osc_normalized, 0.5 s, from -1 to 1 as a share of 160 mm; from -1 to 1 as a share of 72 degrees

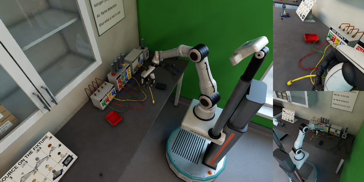R 571 -5 970, -27 24 -93, 69 72 -1, 0, tips 26 58 154, 27 74 155, 9 64 88, -14 61 79, -31 60 72. Base. Camera 70 903 2049, 39 -55 -73, -86 -51 -7

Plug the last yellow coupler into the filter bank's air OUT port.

[0.243, -0.238, -0.342, 0.000, -0.002, -0.004, 1.00, 0.000, 0.000, 0.000, 0.000, 0.000, 0.000, 0.000, 0.000, 0.000, 0.000, 0.000, 0.000, 0.000, 0.000, 0.000, 0.000, 0.000, 0.000]
